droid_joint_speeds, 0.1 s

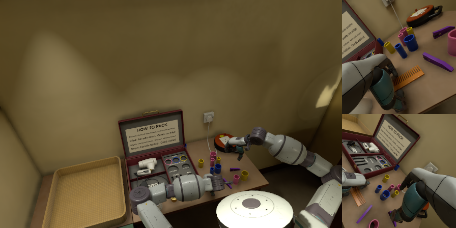R joints 125 70 -71 118 83 -70 23, 699 -281 228, 1 1 -100, 90 44 1, 49, tips 21 11 153, 22 105 154, 8 55 93. L joints 113 23 -90 119 40 -95 94, 645 -101 3, 1 0 -100, -100 0 -1, 30, tips 24 -23 135, 24 -93 137, 8 -54 93. Torso joints 276. Base. Camera -149 355 1249, 80 -21 -57, -27 -96 -3

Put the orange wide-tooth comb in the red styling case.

[0.00, 0.00, 0.00, 0.00, 0.00, 0.00, 0.00, 0.59, 0.000, 0.000, 0.000, 0.000, 0.000, 0.000, 0.000, 0.000, 0.000, -0.01, 0.00, -0.01, -0.01, -0.01, 0.01, 0.00, 0.74, 0.000, 0.000, 0.000, 0.000, 0.000, 0.000, 0.000, 0.000, 0.000, 0.000, 0.000, 0.000, 0.00]
